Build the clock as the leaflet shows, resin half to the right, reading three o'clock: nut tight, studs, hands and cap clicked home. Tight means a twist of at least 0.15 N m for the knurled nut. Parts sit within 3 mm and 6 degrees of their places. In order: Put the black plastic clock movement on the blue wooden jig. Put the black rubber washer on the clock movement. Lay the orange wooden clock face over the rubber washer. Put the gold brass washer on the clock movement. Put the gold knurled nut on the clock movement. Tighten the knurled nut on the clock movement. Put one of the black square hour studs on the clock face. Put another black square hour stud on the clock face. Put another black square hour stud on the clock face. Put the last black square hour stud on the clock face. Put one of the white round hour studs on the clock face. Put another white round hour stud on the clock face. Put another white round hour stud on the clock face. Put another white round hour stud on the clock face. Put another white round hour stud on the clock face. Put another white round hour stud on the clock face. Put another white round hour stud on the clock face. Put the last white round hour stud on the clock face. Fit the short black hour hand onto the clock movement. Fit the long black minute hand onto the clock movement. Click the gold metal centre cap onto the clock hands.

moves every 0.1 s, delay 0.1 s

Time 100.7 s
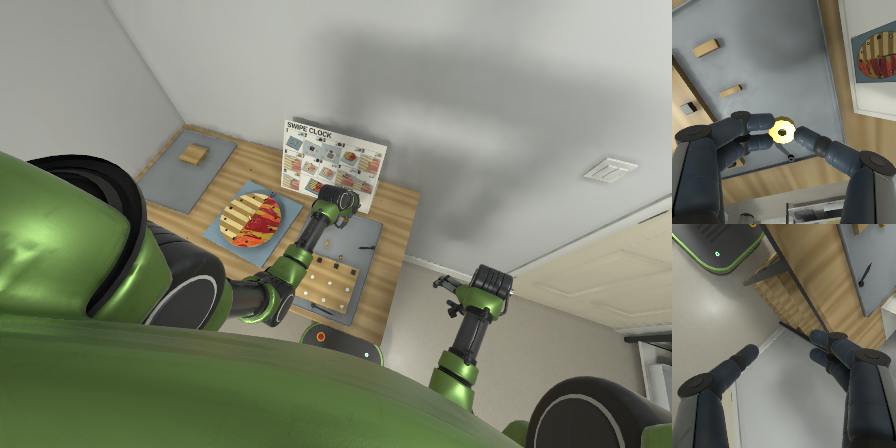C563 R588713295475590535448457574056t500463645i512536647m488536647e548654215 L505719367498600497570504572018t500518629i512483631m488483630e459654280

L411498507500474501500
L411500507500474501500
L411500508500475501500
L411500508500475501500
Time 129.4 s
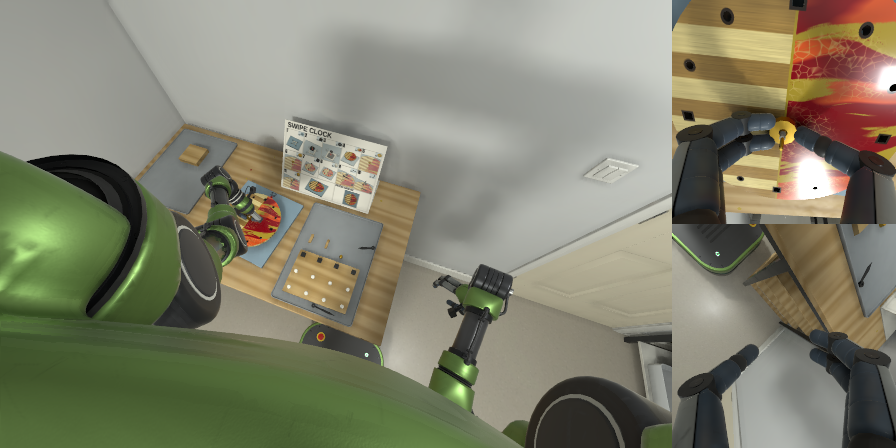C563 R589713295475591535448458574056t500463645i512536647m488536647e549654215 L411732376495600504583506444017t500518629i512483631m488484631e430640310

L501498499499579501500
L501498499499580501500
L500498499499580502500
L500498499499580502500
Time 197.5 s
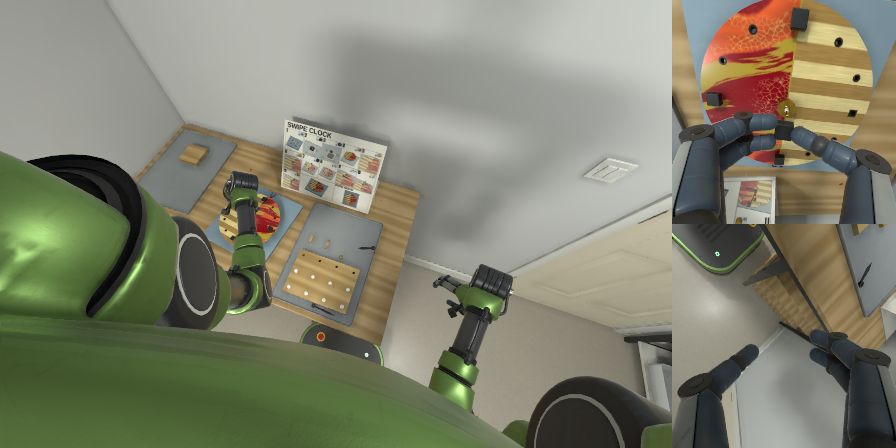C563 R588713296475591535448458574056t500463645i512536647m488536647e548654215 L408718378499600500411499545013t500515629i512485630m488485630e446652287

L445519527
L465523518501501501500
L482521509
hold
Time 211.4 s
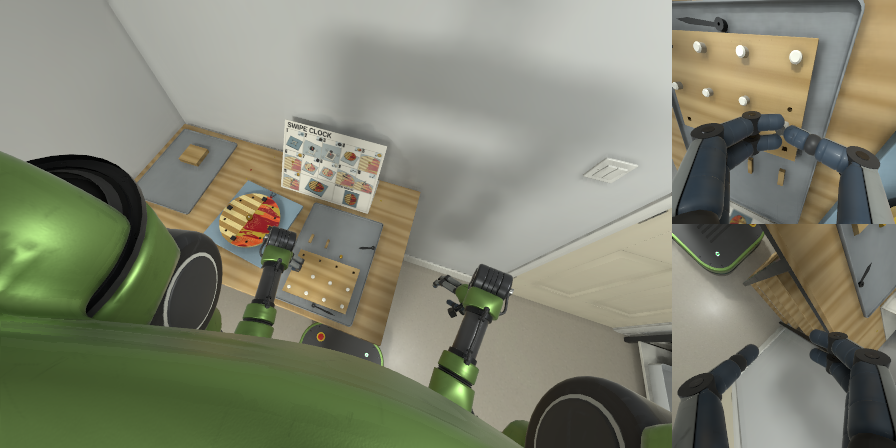C563 R588713296475591535448458574056t500463645i512536647m488536647e548654216 L459728325530595490410531532000t500508629i512492631m488491631e448652241

L472467562499498496500
L467478573499498496500
L464488579499498496500
L463494582498497497500
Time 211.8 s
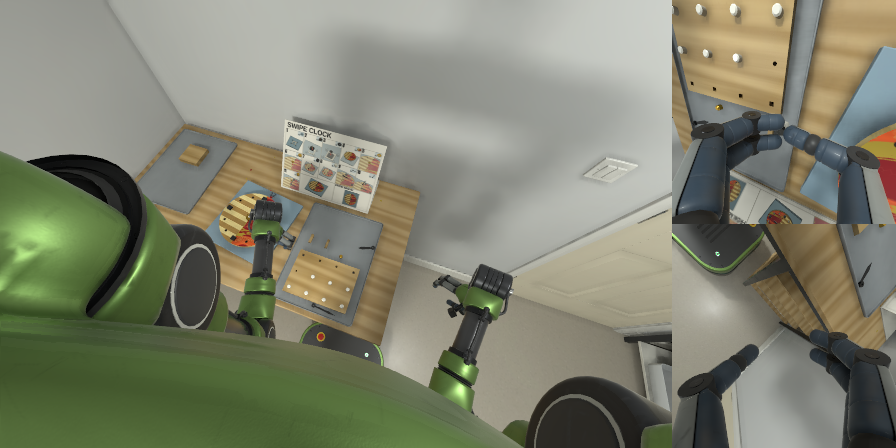C563 R588713296475591535448457574056t500463645i512536647m488536647e548654216 L451719344534594490411535529000t500508629i512492631m488491631e451655256

L462497583499497497500
L462498583499497497500
L463500581500497497500
L467508573500498497500
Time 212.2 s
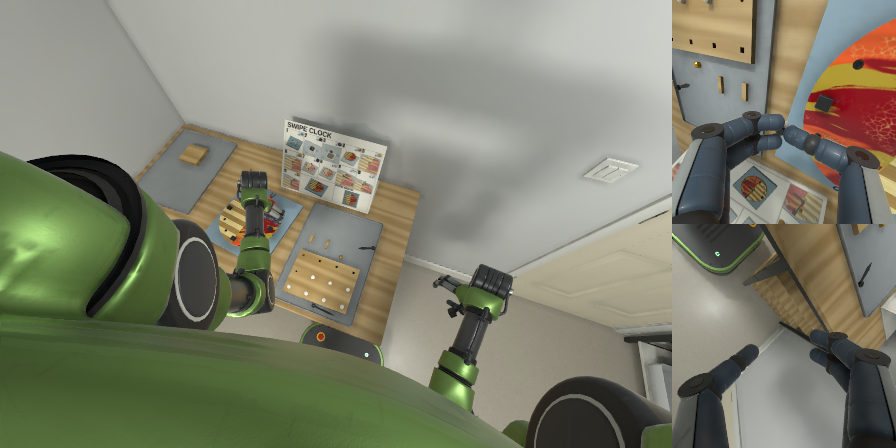C563 R588713295475591535448458574056t500463645i512536647m488536647e548654215 L440719369538592489412540526000t500508629i512492631m488491631e449653283

L472518561500498498500
L481524541
L489525524
L495518510501499500500
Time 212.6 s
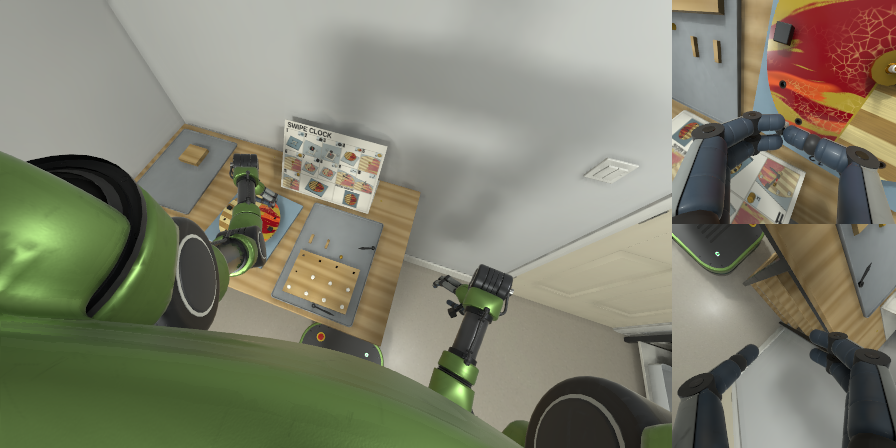C563 R588713295475591534448458574056t500463645i512536647m488536647e548654215 L432724388541591488413543524000t500508629i512492631m488492631e442644306

hold
hold
hold
hold
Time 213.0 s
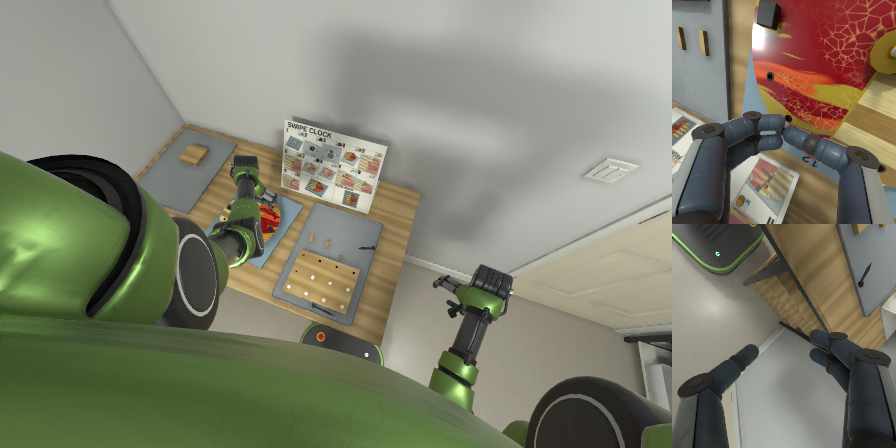C563 R588713295475591535448458574056t500463645i512536647m488536647e548654215 L431727390541591489413542523000t500508629i512492631m488492631e441641312

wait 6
L501499498
hold
hold
hold
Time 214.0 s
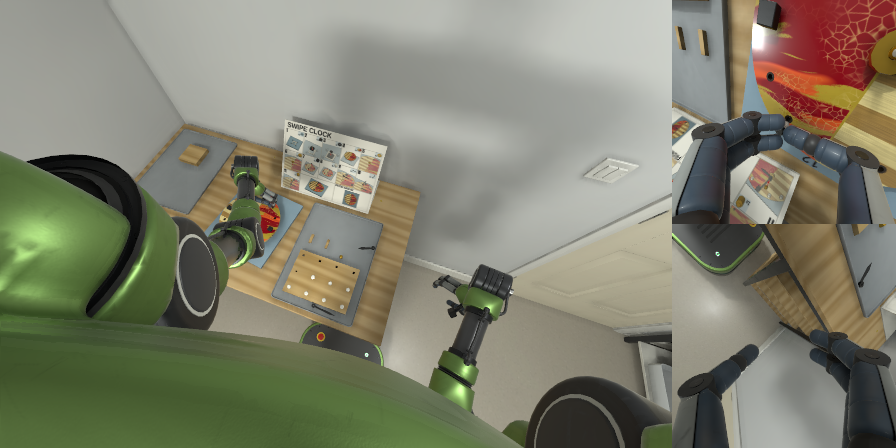C563 R588713295475591534448458574056t500463645i512536647m488536647e548654215 L431728390541591489412542523000t500508629i512492631m488492631e441642311

L502501498
L503504498
L503506498
L501506498
L500505499
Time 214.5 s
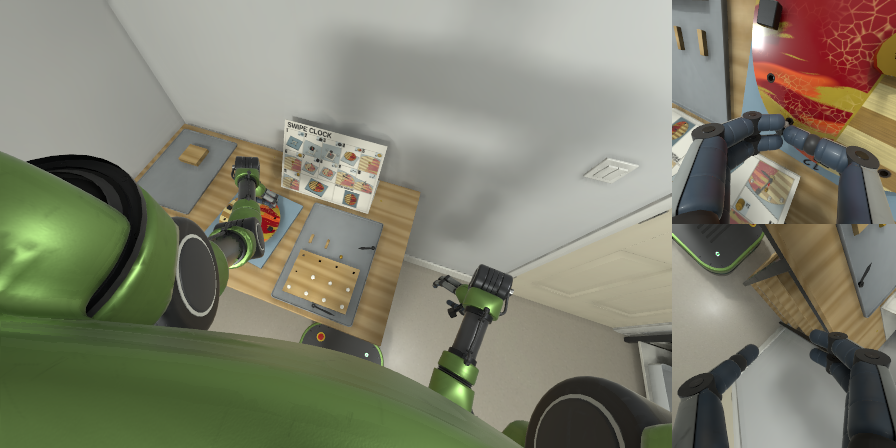C563 R588713295475591535448458574056t500463645i512536647m488536647e548654215 L432729389541591489412542523000t500508629i512492631m488492631e441642311

L500505499
hold
hold
hold
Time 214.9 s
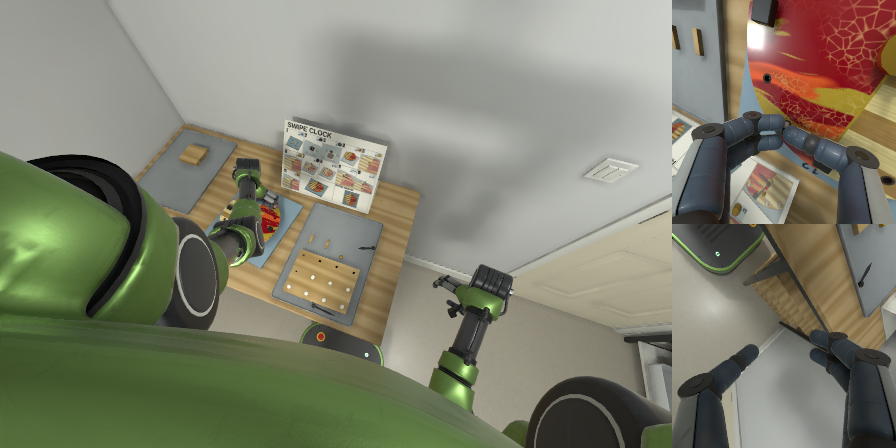C563 R588713295475591534448458574056t500463645i512536647m488536647e548654215 L432731389541591489412542523000t500508629i512492631m488492631e441641312

hold
L500502499
L500504499
L500505499
L500504499
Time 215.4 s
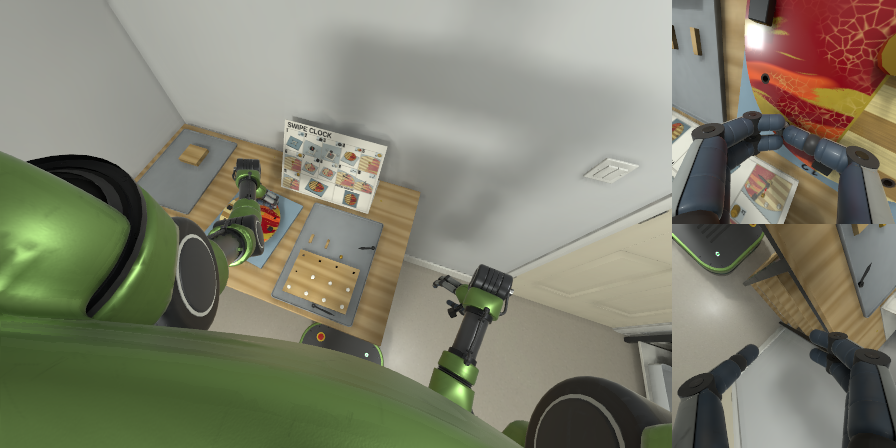C563 R588713295475591535448458574056t500463645i512536647m488536647e548654215 L432731389541591489412542523000t500508629i512492631m488492631e441641313

hold
hold
L501500499
L501498498
L501496498
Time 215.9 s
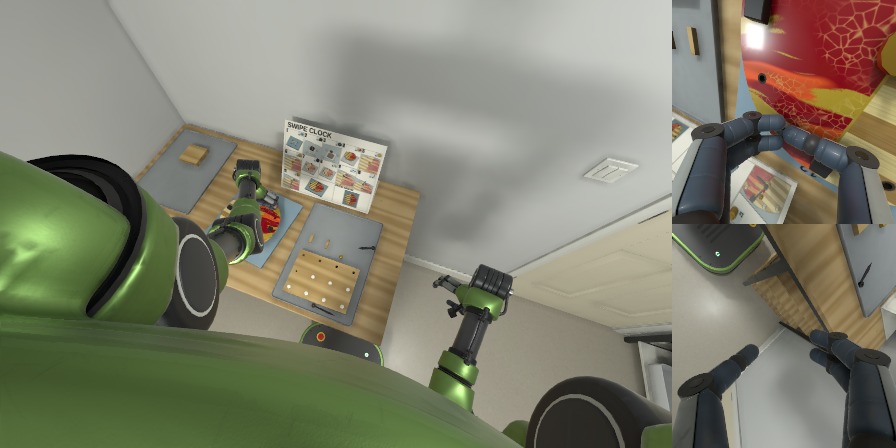C563 R588713296475591535448458574056t500463645i512536647m488536647e548654215 L431732390541591489412542523000t500508629i512493630m488493630e441640314

L501495499
L501495499
hold
hold
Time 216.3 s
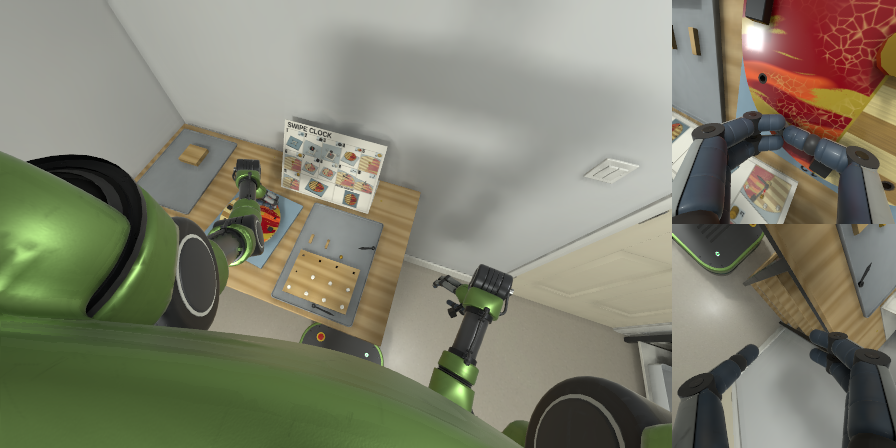C563 R588713295475591534448458574056t500463645i512536647m488536647e549654215 L432731389541591489412542523000t500508629i512493631m488493630e441641312

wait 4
L500500499t500500499i500500499m500499500
L500501499t500506500i500494500m500494500
L500502499t500513501i500487500m500487500
Lt500514501i500486500m500486500
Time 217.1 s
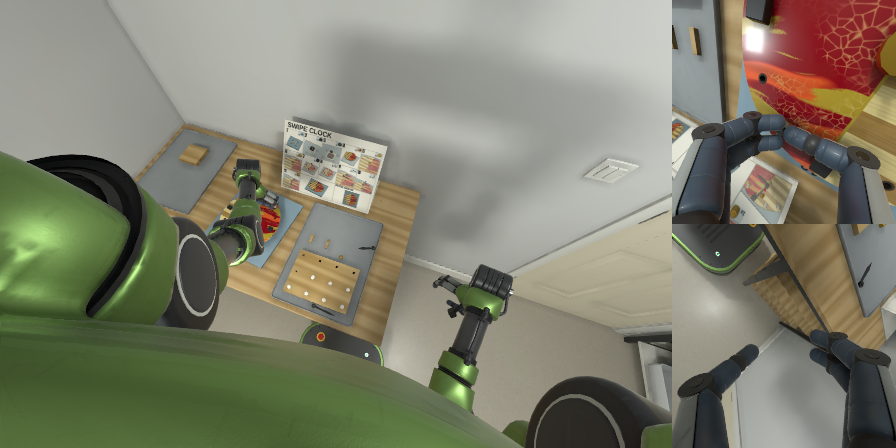C563 R588713295475591534448458574056t500463645i512536647m488536647e548654215 L432731389541591489412542523000t500509629i512492630m488492630e441641313

L501499498t500513501i500486500m500486500
L501498498t500512501i500493500m500494500
L500497498499500500500t500510502i500498500
L499494498t500509502
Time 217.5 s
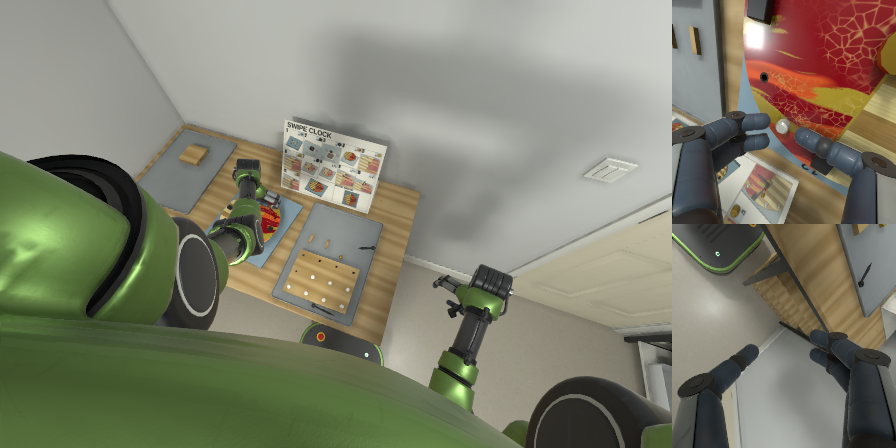C563 R588713295475591535448457574056t500463645i512536647m488536647e548654215 L432731390541591490412542524026t500520628i512478630m488478630e441641313

L499488498t500507502
L500480498t500505502
L501470497t500500501
L503464493t500495500
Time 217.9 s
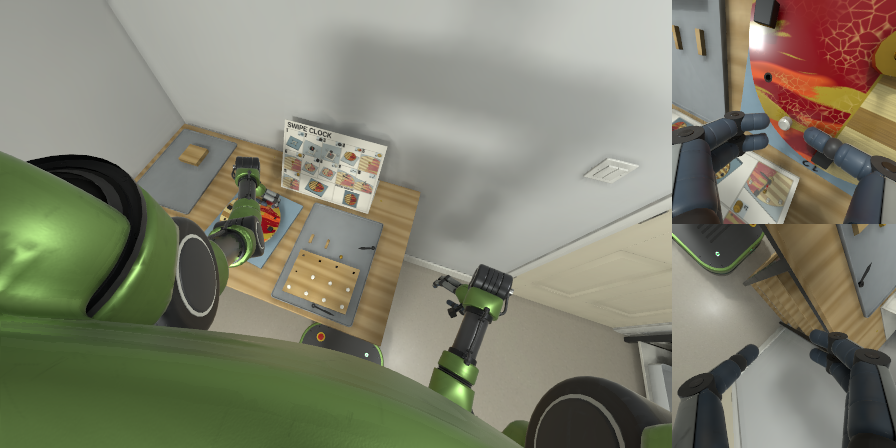C563 R588713295475591534448458574056t500463645i512536647m488536647e549654215 L432728389541591489412542523034t500529630i512478630m488478630e441641311

L514470477501500501500
L525479459501500502500
L536490441t500498500
L542495432501500503500
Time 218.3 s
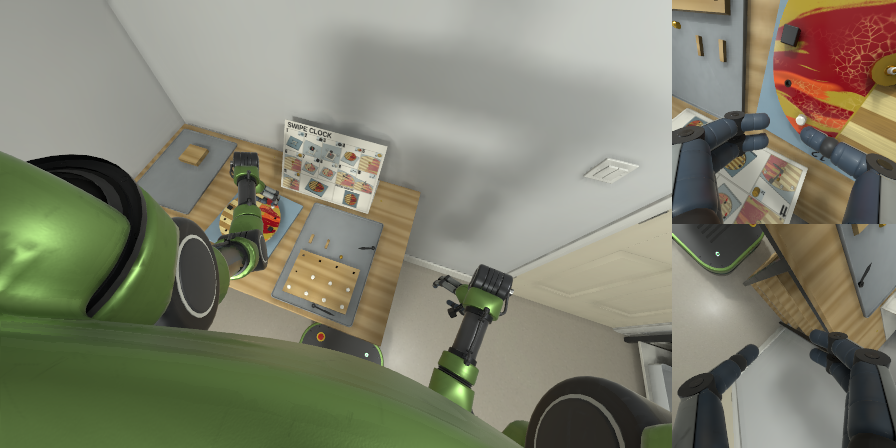C563 R588713295475591534448458574056t500463645i512536647m488536647e548654215 L434719385540591490412541523029t500524630i512478630m488478630e444646302

L545498426
L545499425500500503500
L545500424500500503500
L545500425500500503500
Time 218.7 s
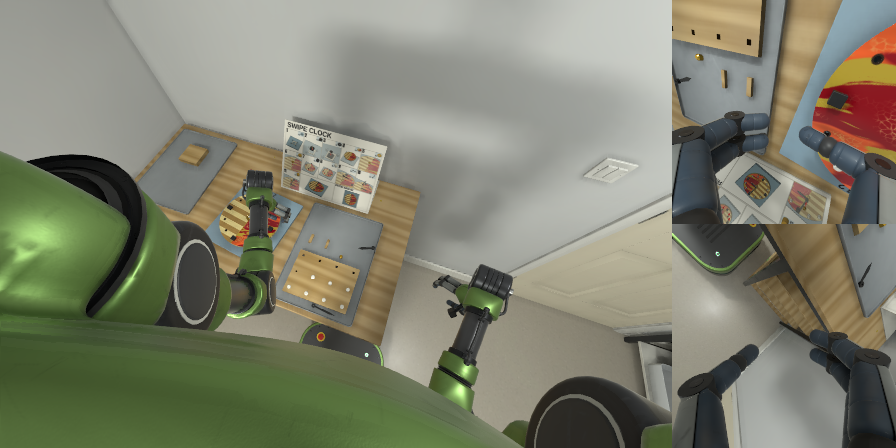C563 R588713295475591534448458574056t500463645i512536647m488536647e548654215 L447718364537593491411538524028t500524630i512478630m488478630e450654279

L545500425500501503500
L545500426500501502500
L544501426500500502500
L542505428501500502500
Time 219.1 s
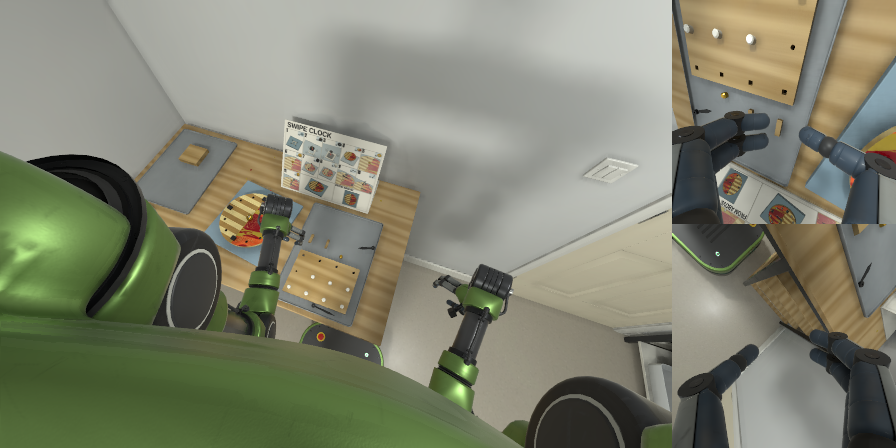C563 R588713296475591534448458574056t500463645i512536647m488536647e548654215 L461718342533594491409534524028t500523630i512478630m488478630e451655257

L537514436501500502500
L530524447
L520528464500500501500
L512527479
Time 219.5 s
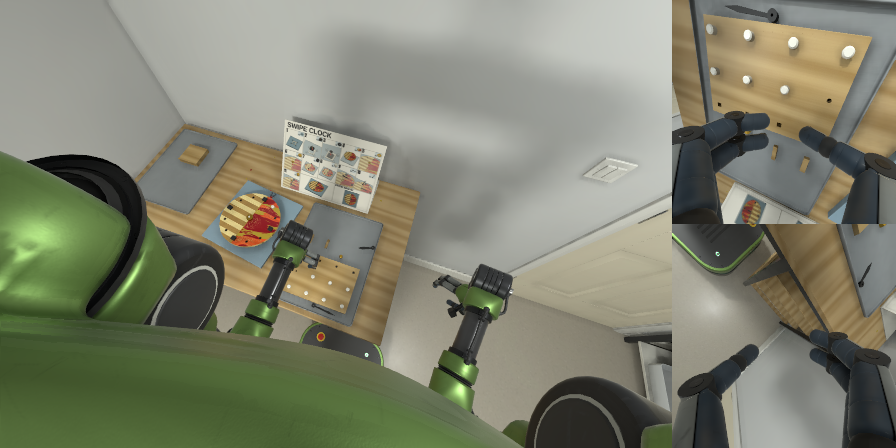C563 R588713296475591535448458574056t500463645i512536647m488536647e548654216 L473722322530595493408531525028t500523630i512478630m488478630e443652242

L505519490
L502511496
hold
hold
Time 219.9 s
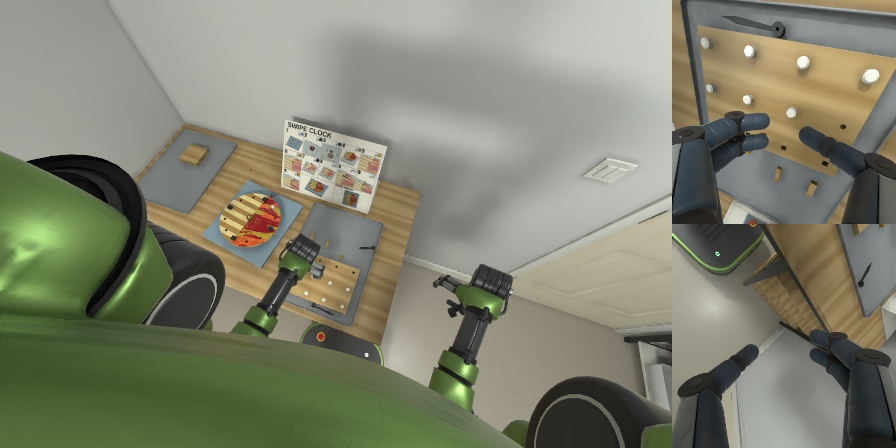C563 R588713296475591535448458574056t500463645i512536647m488536647e548654216 L476728317530595492408531524028t500523630i512478630m488478630e440651241

hold
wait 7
L499500500
hold
hold
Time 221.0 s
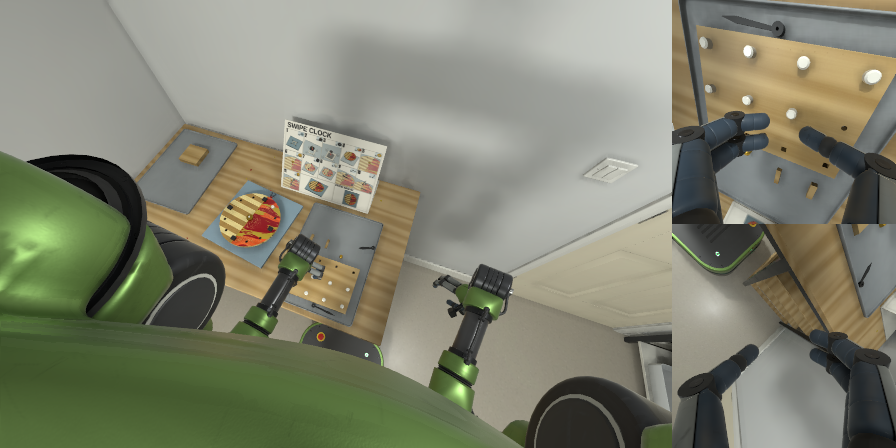C563 R588713296475591535448458574056t500463645i512536647m488536647e548654216 L476729317530595492408531524028t500523630i512478630m488478630e440651241

hold
L500510499t500495500i500504501m500504501
L500519499
L500525499t500495500i500505500m500505500
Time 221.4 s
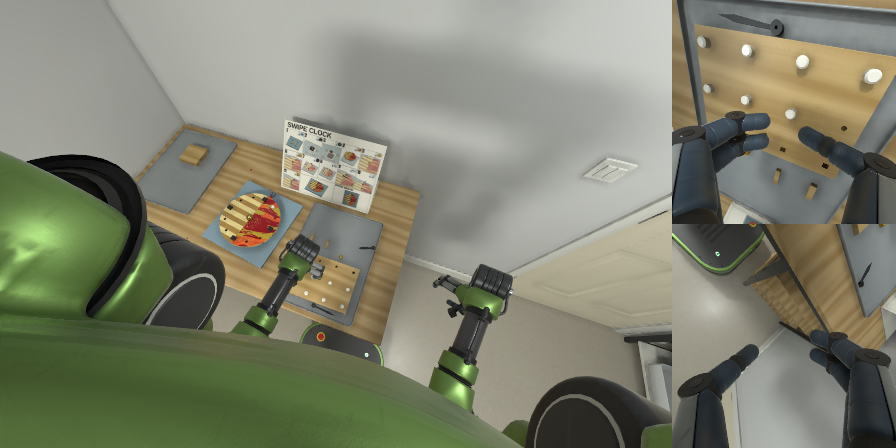C563 R588713296475591535448458574056t500463645i512536647m488536647e548654216 L476730317530595492408531524025t500521630i512479631m488479631e440651241

L500525500t500496500i500505500m500505500
L500521500t500496498i500503499m500503499
L500516500t500498500i500503500m500503500
L500510499t500496498i500503499m500503499
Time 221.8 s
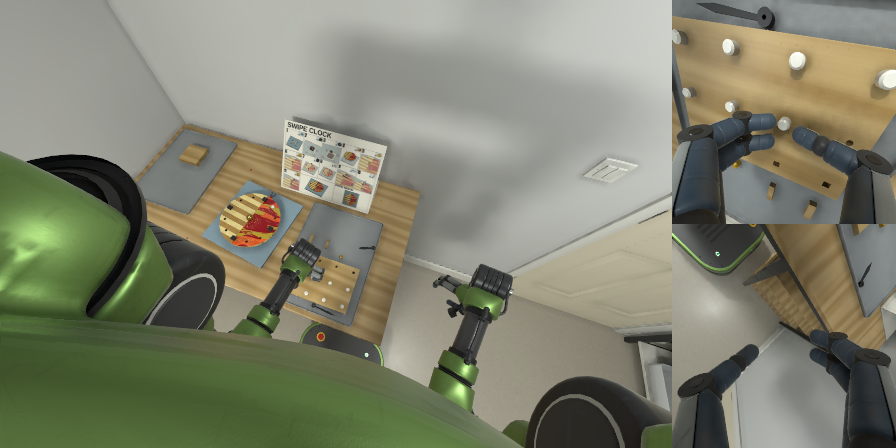C563 R588713296475591535448458574056t500463645i512536647m488536647e548654216 L476738317530595492408531524015t500516629i512484631m488484630e441652243

Lt500501501i500501500m500500501
Lt500500501m500501500
Lm500499500
Lt500502501
Lt500502501
Lt500497501i500504500m500504500
Lt500496501i500505500m500505500
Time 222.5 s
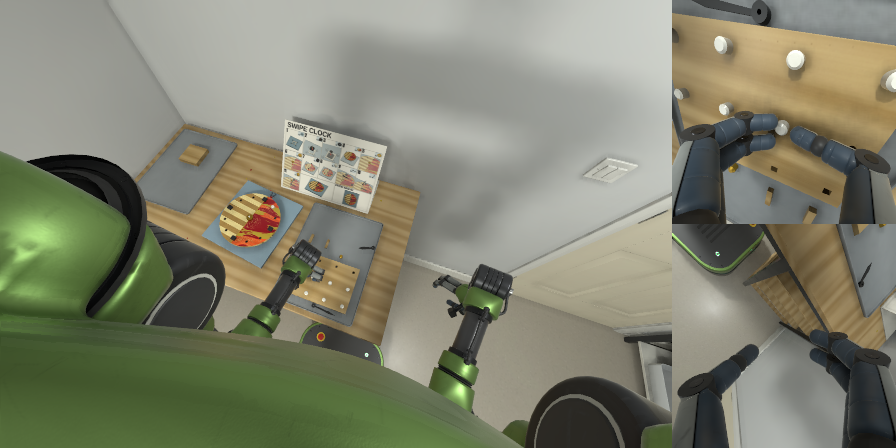C563 R588713296475591535448458574056t500463645i512536647m488536647e548654216 L477739317530595492408531524012t500515629i512486630m488485630e441652243

L499500499
Lt500495500i500505500m500505500
Lt500495500i500505500m500505500
Lt500497500i500505500m500505500
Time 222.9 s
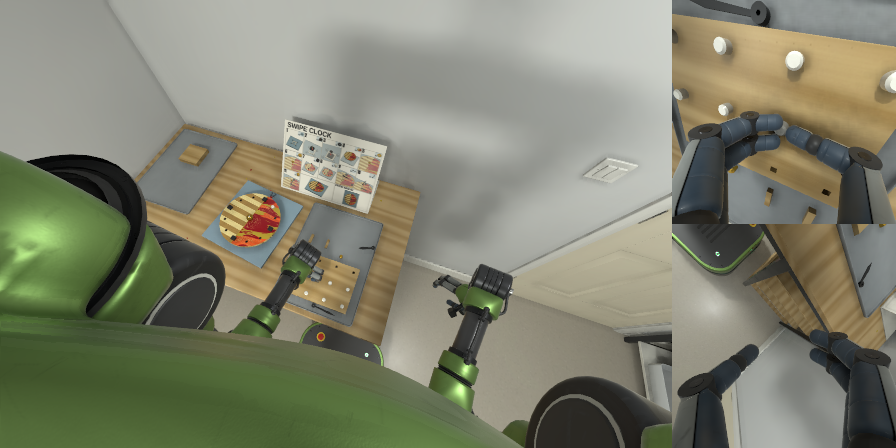C563 R588713296475591535448458574056t500463645i512536647m488536647e548654216 L476740317530595492408531524002t500510630i512491631m488490631e441652243

Lt500501500i500505500m500506500
Lt500498498i500502498m500502498
Lt500497498
hold
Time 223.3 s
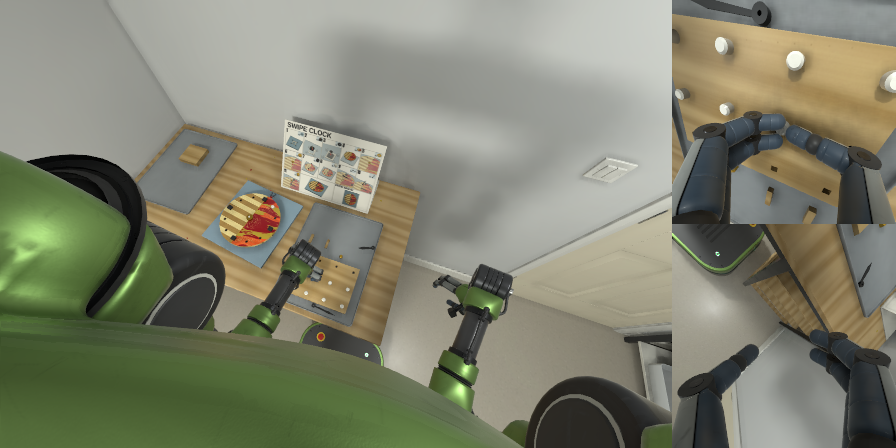C563 R588713296475591535448457574056t500463645i512536647m488536647e548654216 L476739317530595492408531524001t500510630i512493631m488492632e441652243

L500501500
hold
hold
hold
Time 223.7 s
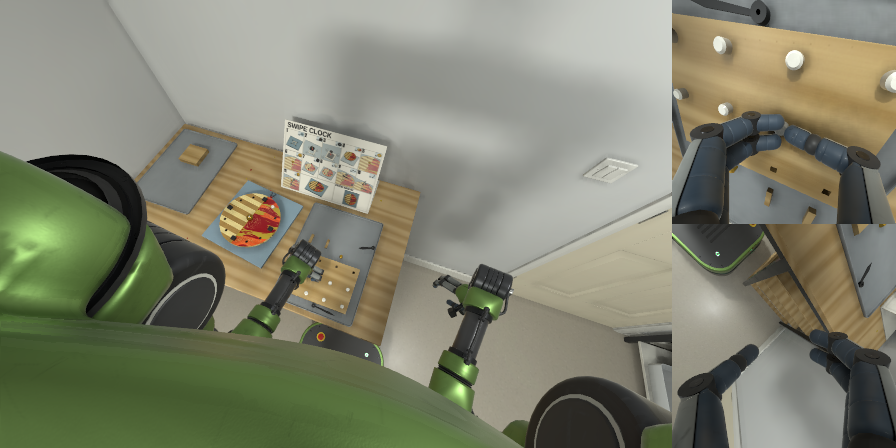C563 R588713296475591535448458574056t500463645i512536647m488536647e548654216 L476740317530595492408531524001t500509629i512492631m488491631e441652243

hold
L499498500
L499495499
L499492499
L500489499
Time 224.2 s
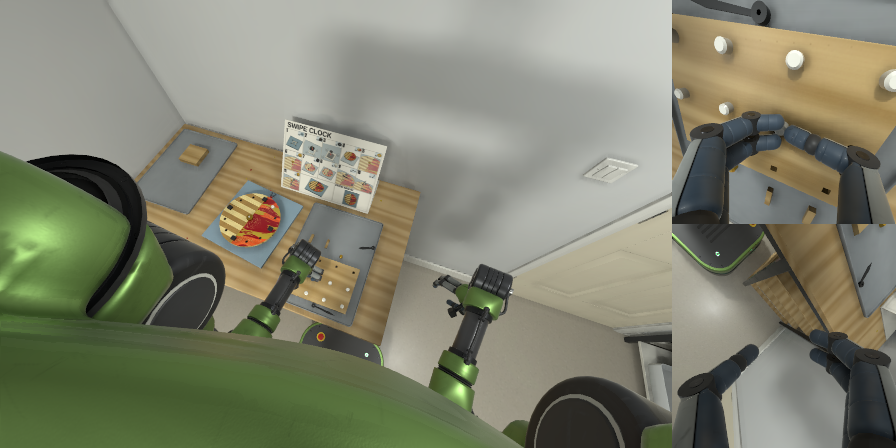C563 R588713296475591535448458574056t500463645i512536647m488536647e548654216 L476739317530595492408531524001t500509629i512492631m488491631e441652243

L500486500
L500485500
L500488500
L500492499
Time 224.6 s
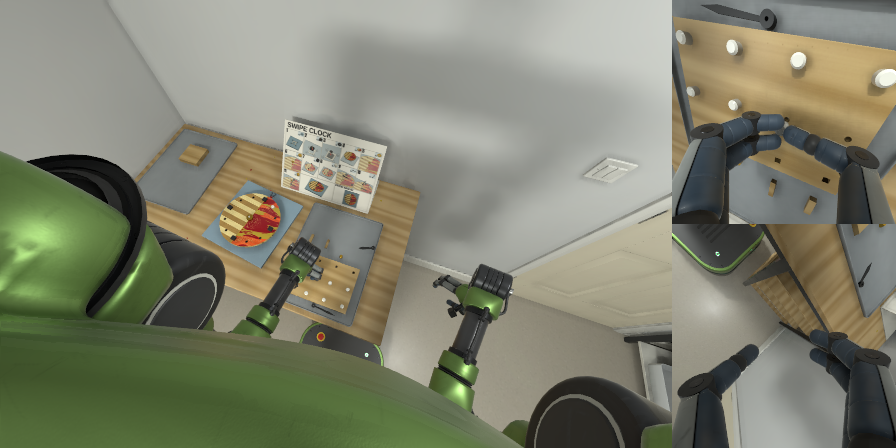C563 R588713296475591535448458574056t500463645i512536647m488536647e548654216 L476735317530595492408531524000t500508629i512492631m488491631e441652242

hold
hold
hold
hold
L499492500
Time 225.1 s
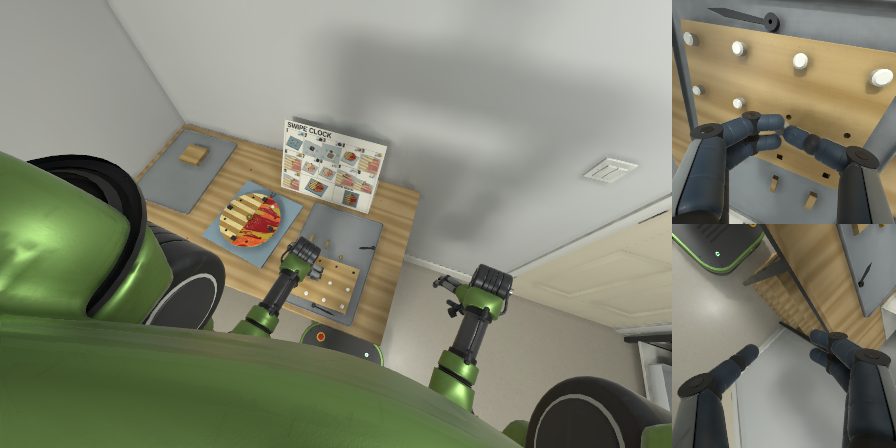C563 R588713296475591535448458574056t500463645i512536647m488536647e548654216 L476734317530595492408531524000t500508629i512492631m488491631e441652242

L496482503
L490470514499500499500
L481462526499500498500
L470462543499500497500
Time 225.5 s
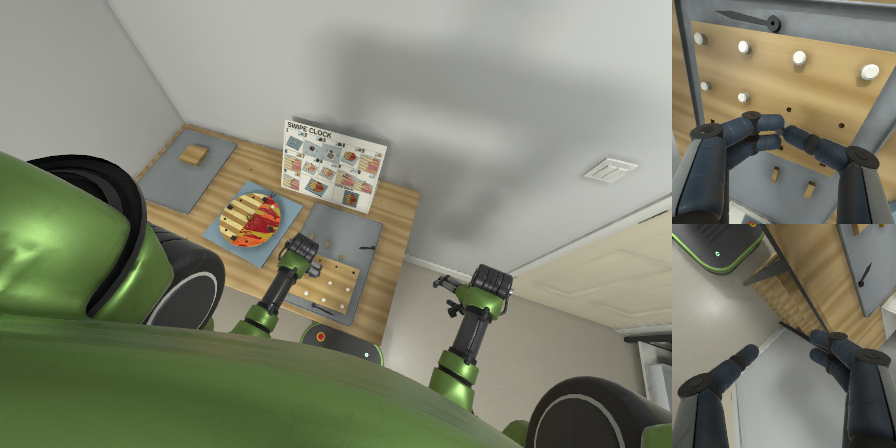C563 R588713296475591535448458574056t500463645i512536647m488536647e548654216 L475728319530595492408531524000t500508629i512492631m488491631e441652241

L461467556499500496500
L454478566
L450488571499500497500
L447495574499500497500
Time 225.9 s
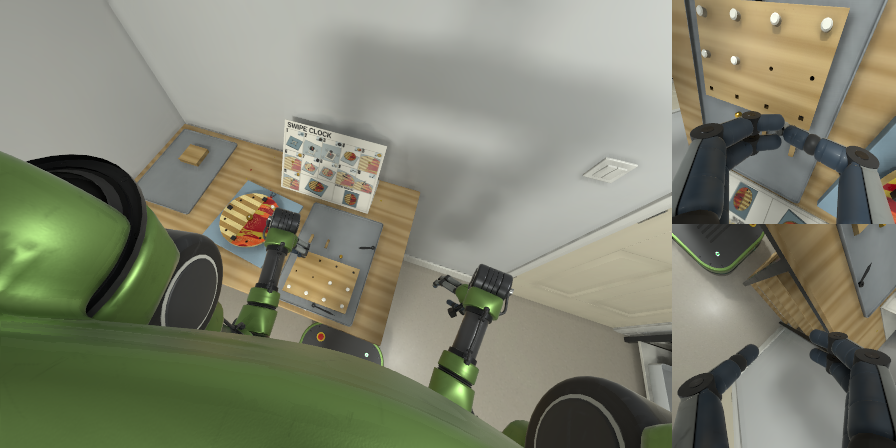C563 R588713296475590535448457574056t500463645i512536647m488536647e548654216 L464719336534593491410536524000t500508629i512492631m488491631e449654249

L446498575500500497500
L446499575500500497500
L447501572500500497500
L453509565500500497500
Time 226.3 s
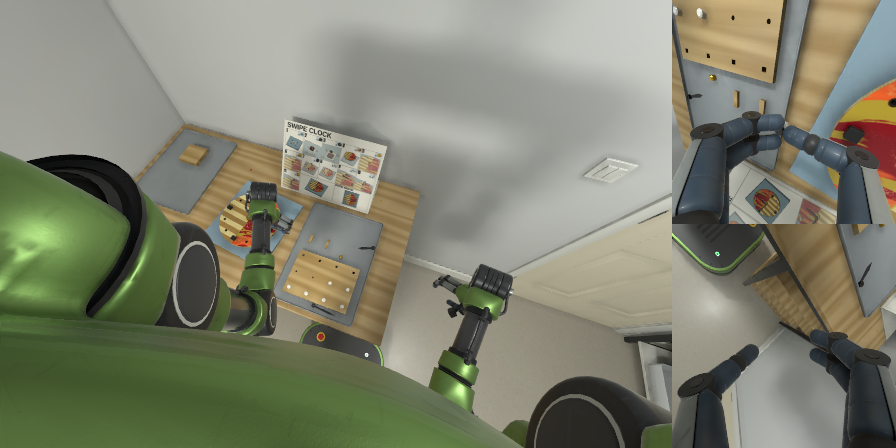C563 R588713296475591535448458574056t500463645i512536647m488536647e548654215 L448718359538592490411540524000t500508629i512492631m488491631e451655271

L460519555500500498500
L472525538
L483525522
L493518509501500500500
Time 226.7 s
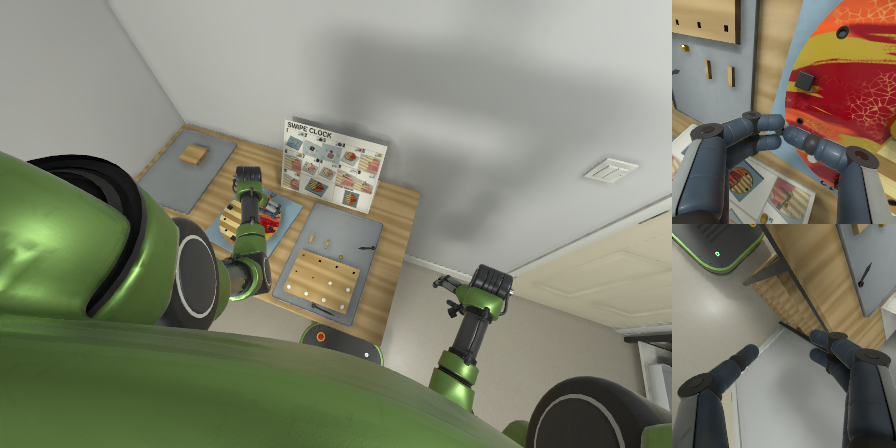C563 R588713295475591534448458574056t500463645i512536647m488536647e549654215 L436724375541591489412542523000t500508629i512492631m488491631e446650292

hold
hold
hold
L500500499
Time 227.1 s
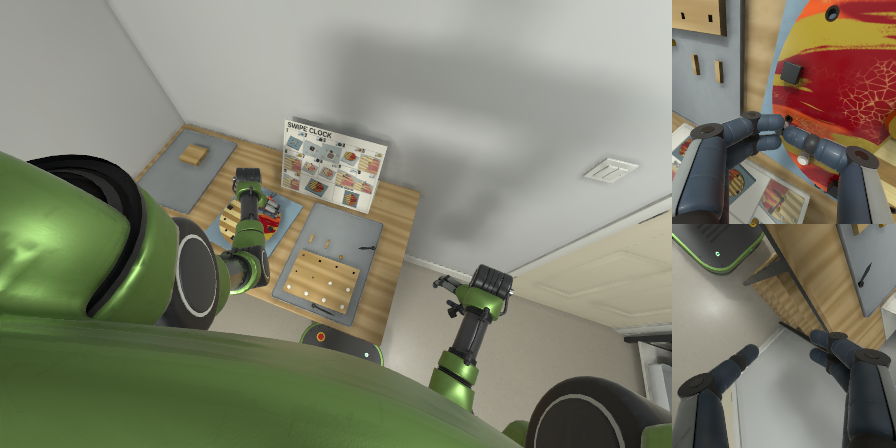C563 R588713295475591535448458574056t500463645i512536647m488536647e548654215 L435727377541591489413542524000t500508629i512492631m488491631e445649296

hold
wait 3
L501502498
L502505498
L502507498
